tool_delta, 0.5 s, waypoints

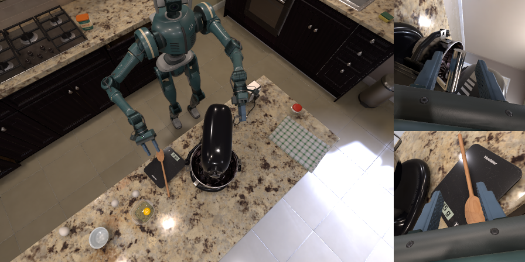R -249 1032 322, 41 59 -70, -91 34 -25, 50. L 223 837 430, 8 41 -91, -3 -91 -42, 50. Camera 2080, 0 92 40, 100 0 0

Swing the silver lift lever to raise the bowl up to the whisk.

R500500500 L501498421500500500511
